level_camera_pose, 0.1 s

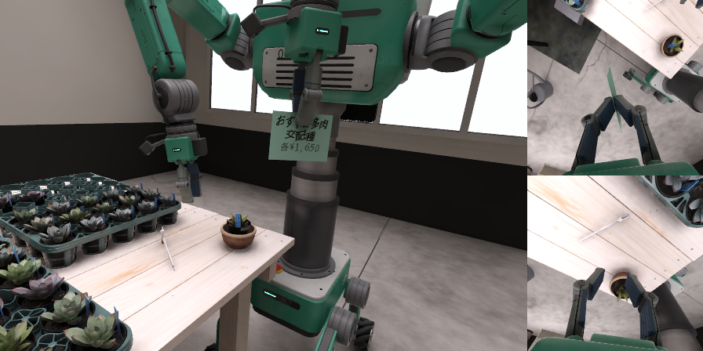R -148 214 628, 17 98 -3, 18 0 98, 35. L 58 17 427, 0 100 0, -24 0 97, 1. Camera 344, 2 24 97, 100 -7 0
R463553407517598497518500598035 L514504357500600500476500597001

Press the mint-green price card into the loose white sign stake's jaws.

R459553406518598492542500591035 L514504357500600500476500597000
